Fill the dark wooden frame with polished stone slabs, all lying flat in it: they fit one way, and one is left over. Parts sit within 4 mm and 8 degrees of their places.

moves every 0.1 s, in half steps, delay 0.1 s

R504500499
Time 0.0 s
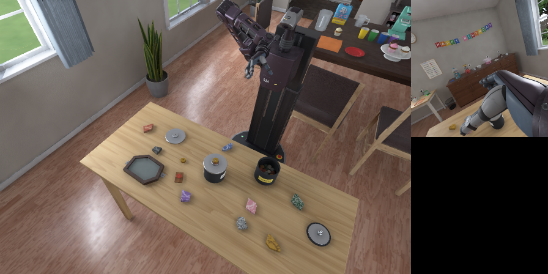C549 R559642468525539412406487468081t513490603i518589604m503590605r489590602l476588586e525616561

Rm500499500
Ri498500500m500484499r500491501l500498501
Ri496500500m500463488r500464495l502480506
Ri496500500m501453468r502447473l505455497
Ri497500500m502465463r502458456l506449473
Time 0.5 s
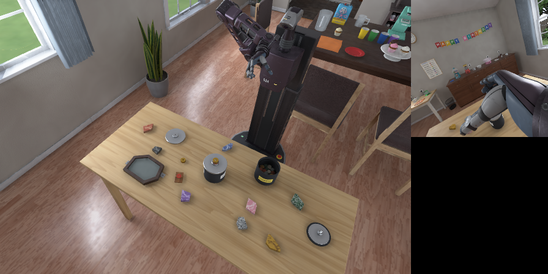C549 R560642468525539412406487468068t513490603i514589604m504552592r489552595l478565591e525616561

Rm501485474r502481463l503469461
Rl501490471
Rm500499495l500500487
Rm500500496r500500496l501500495
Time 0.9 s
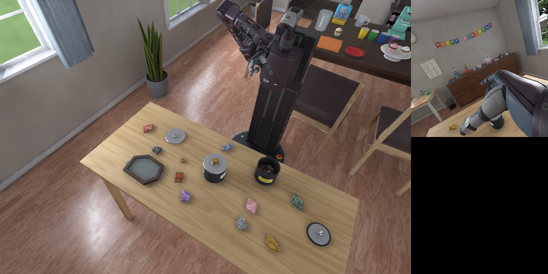C549 R560642468525539412406487468061t513489603i513589604m505537566r491533559l482532554e526616560

R502496499
R501486498r500500498e500486500
R502472499e500470500
R504458499e499458498
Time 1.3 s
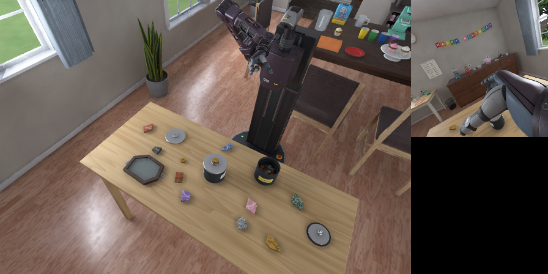C549 R559640468525539411406487468061t513489603i513589604m505537563r491533556l482533550e525615561

R504448499e501454502
R502444499e501454504
R502450499e501456502
R502452499e501456502
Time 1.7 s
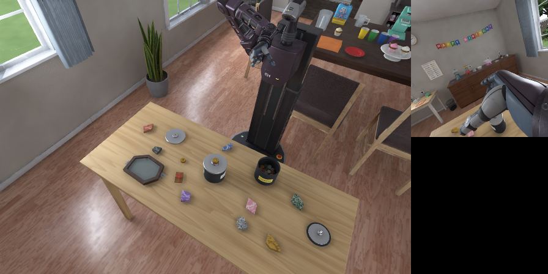C549 R559629468525539412406487468061t513489603i513589604m505537563r491533556l482533550e526604561

R503454497e500456500
R504460499e499458498
R504458499e500456500
R502458499e500456500
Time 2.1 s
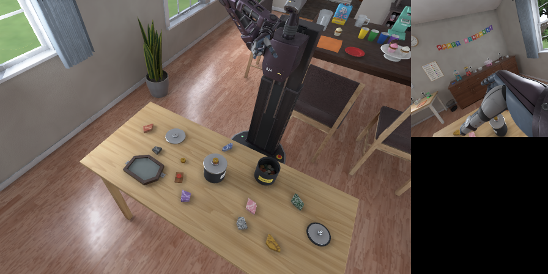C549 R560620468525539412406487468061t513489603i513589604m505537563r491533556l482533550e526595561

R502458499e500456500
R502458499e499456498
R503456497e499454498
R503462497e499456496
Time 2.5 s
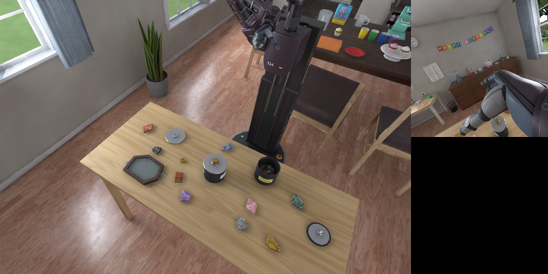C549 R559612468525539411406487468061t513489603i513589604m505537563r491533556l482533550e526588561

R504472499e499462496
R502488499
R502496499
hold
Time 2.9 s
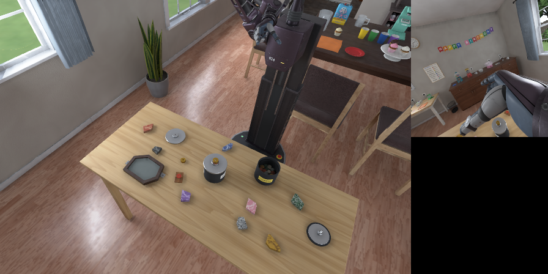C549 R559608468525540412406487468061t513489603i513589604m505537563r491533556l482533550e525581560

hold
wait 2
R505502496501500498500
R507512496506498492500
R512528492512494484500
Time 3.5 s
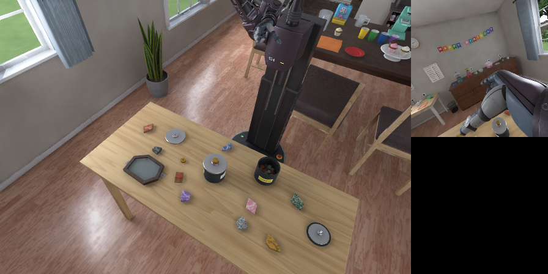C549 R560608468525540412406489468061t513489603i513589604m505537563r491533556l482533550e525581560

R520544490520490474500
R530556488527486462500
R542564488532482450500
R554564491535480439500
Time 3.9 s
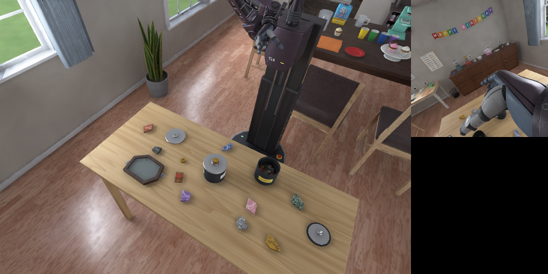C549 R563616467538545419408509462061t513489603i513589604m505537563r491533556l482533550e522584557

R565560497538478425500
R574546498538476413500e459556466
R579524499537478401500e461562465
R576496496534482391500e459574464
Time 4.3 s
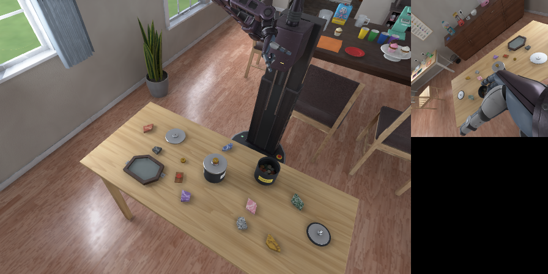C549 R577627466570535438432561459061t513489603i513589604m505537563r491533556l482533550e515594549

R561470487532488381500e459584464
R534446474530498374500e460592469
R496432455530508367500e463602473
R451430437529520365500e467610478
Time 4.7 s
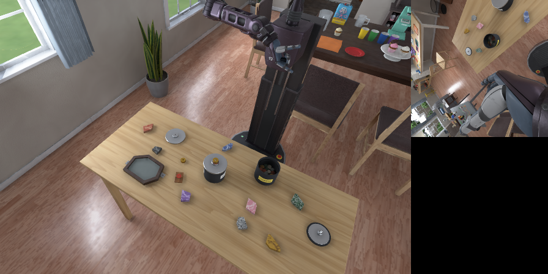C549 R589621464583482447504597475061t513489603i513589604m505537563r491533556l482533550e508609542

R405444418531532365500e471614485
R361478408534544368500
R327524406540554375500e485608500
R310574413548562381500
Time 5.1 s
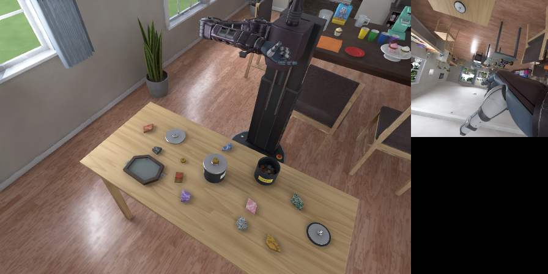C549 R570609448529441425579559484061t513489603i513589604m505537563r491533556l482533550e502631539

R307626431555564390500e495608514
R315670453561564398500e500608516
R342704483566560409500e506600521
R373716512568556417500e509586525
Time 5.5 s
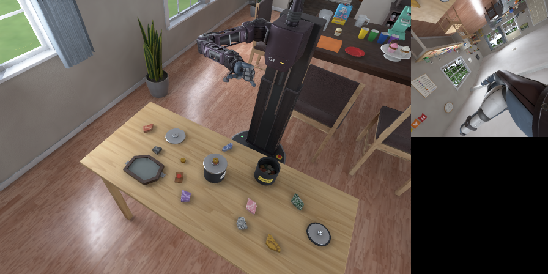C549 R524638432450489414587495450061t513489603i513589604m505537563r491533556l482533550e501656543

R406716536569548425500e512580528
R438704554565540434500e512566528
R464686564561532442500e512556528
R485656566553526452500e511546526
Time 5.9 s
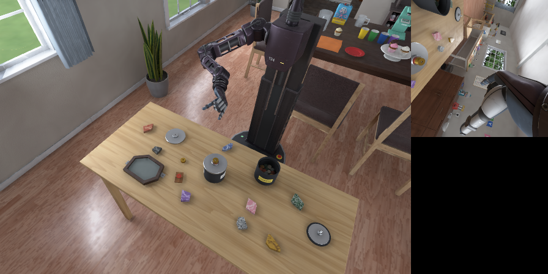C549 R506678439437547439564487424061t513489603i513589604m505537563r491533556l482533550e503668547

R500624562545518461500e510536522
R507596554535514470500e507528519
R509564541525510477500e506520513
R507536525515506486500
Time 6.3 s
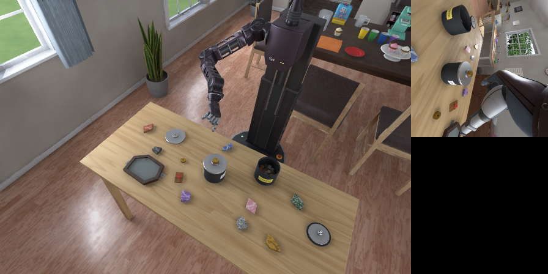C549 R505709454450581470548498413061t513489603i513589604m505537563r491533556l482533550e505677552

R505514511507502494500
hold
hold
hold
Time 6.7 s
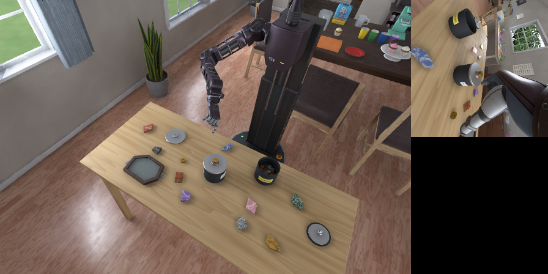C549 R506712456453585475547500412061t513489603i513589604m505537563r491533556l482533550e505677553

hold
hold
R504496499
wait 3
B501502502
B503510511
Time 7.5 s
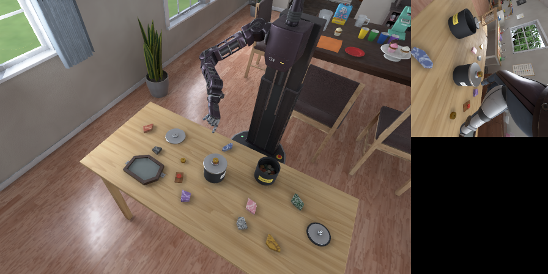C549 R506712456453585475547500412061t513489603i513589604m505537563r491533556l482533550e505677552

B506523524
B509536537
B512547548
B513556557
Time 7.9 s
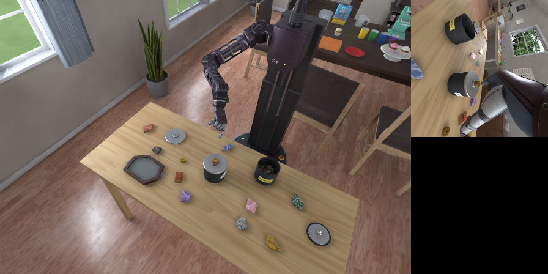C549 R521712440455585471554499416061t513489603i513589604m505537563r491533556l482533550e515677531

B514562563
B515565566
B515565567
B514561563
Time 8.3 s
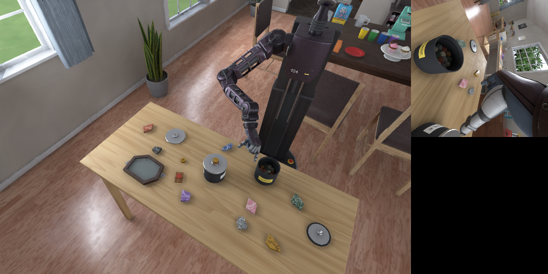C549 R556712409460585465566500425061t513489603i513589604m505537563r491533556l482533550e533677502

B513556558
B511547549
B509537539
B506525526
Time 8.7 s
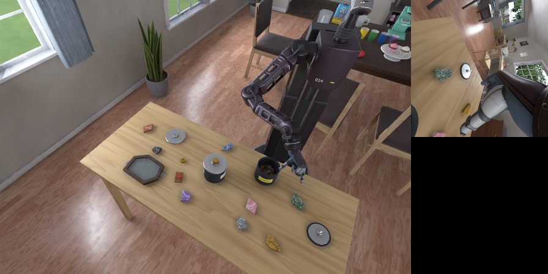C549 R602712381467585458579500438061t513489603i513589604m505537563r491533556l482533550e564677468

B504512513
hold
hold
hold
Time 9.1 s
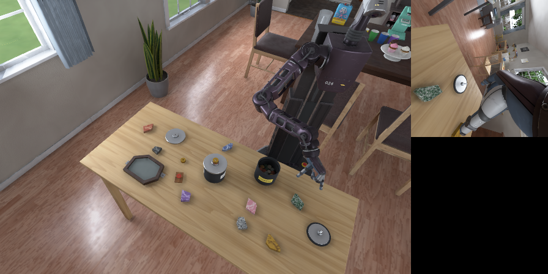C549 R611712377469585457581500441061t513489603i513589604m505537563r491533556l482533550e568677464

hold
hold
hold
hold
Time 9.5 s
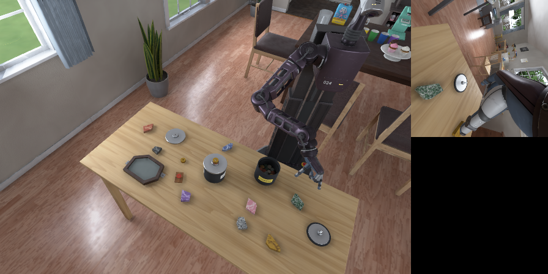C549 R610712377469585457581500441061t513489603i513589604m505537563r491533556l482533550e568677464

hold
R502510501t500501500i500499500
R504524501t500512503i500488503m500500498r500501499l500500499
R506548500t500504501i500496501m501500500l500501500
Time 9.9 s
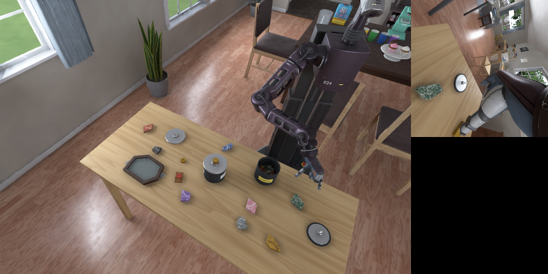C549 R610713377469585457581500441059t513491604i513587604m505537563r491533556l482533550e568678464

R508568500
R510594499m500500501
R510606499500502500500i500502500
R508604500l500499500
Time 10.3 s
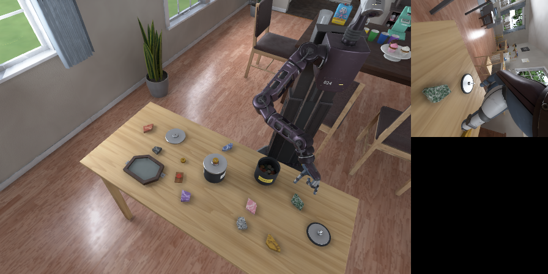C549 R611729377469585457581500441054t513494604i513584605m505537563r492534555l482533550e573686465

R508586500
R506558500
R505534503
R502514501
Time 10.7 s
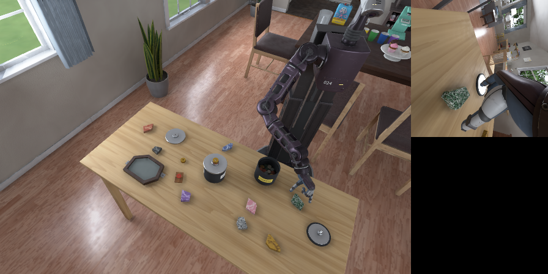C549 R612744377469585458580500440055t513494604i513585605m505537563r492534555l482533550e577690465

hold
hold
R502498501
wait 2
R502502501
R502506501
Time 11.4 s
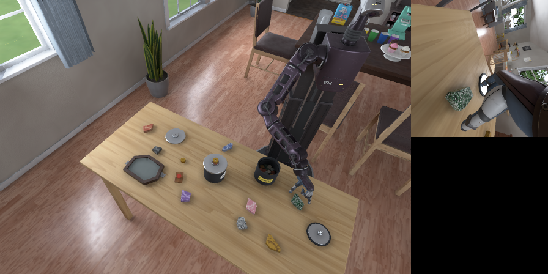C549 R612746377469585457580500440055t513494604i513585605m505537563r492534555l482532550e578691466

R502508501
R502508501
R502510501
R502510501
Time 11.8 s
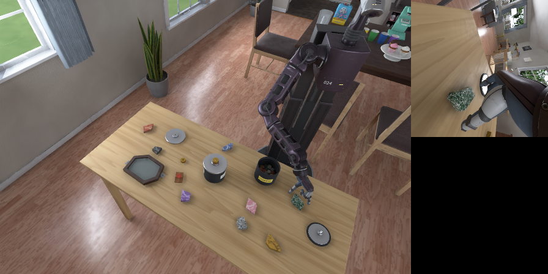C549 R613747377469585457580500440055t513494604i513585605m505537563r492534555l482532550e579692466

R502510501
R502510499
R502510499
R502508501
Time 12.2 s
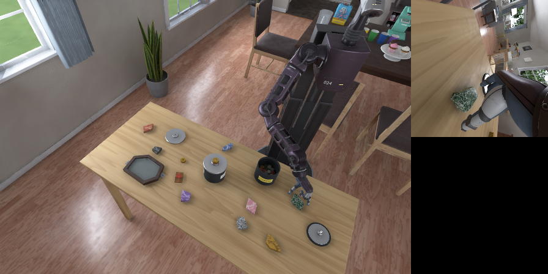C549 R612750377469585457580500440055t513494604i513585605m505537563r492534555l482532550e580693465

R502508501
R501510502
R502510501
R502510501
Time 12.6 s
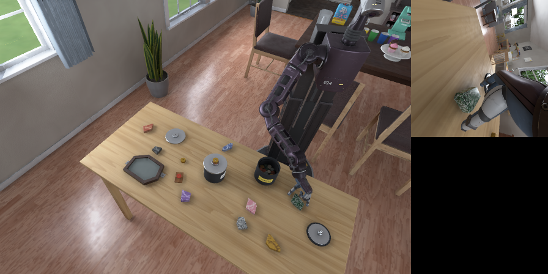C549 R613752377469585457580500440055t513494604i513585605m505537563r492534555l482532550e581693465

R502508501
R501510502
R502508499
R502508499
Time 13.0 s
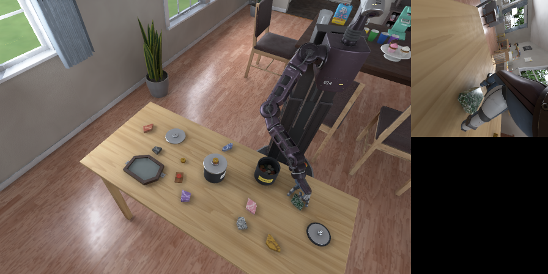C549 R612754377469585458580500440055t513494604i513585605m505537563r492534555l482532550e582694465

R502506501
R502506501
R502504501
R502504501
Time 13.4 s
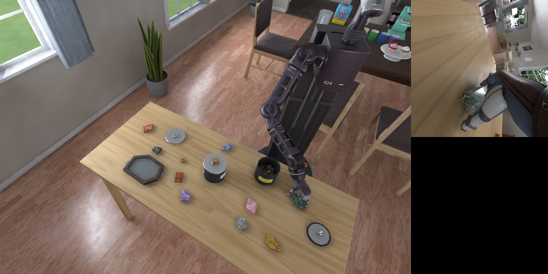C549 R613756377469585458580500440055t513494604i513585605m505537563r492534555l482532550e582694465

R501506502
R501506502
R502506501
R502506501501500502500
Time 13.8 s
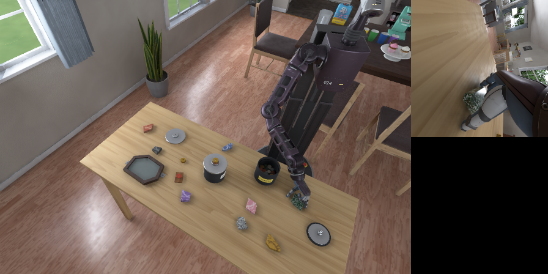C549 R613757377469585457580500440055t512494604i513585605m505537563r492534555l482532550e583694465

R502498501500500500500
R501498502500500500500
hold
hold
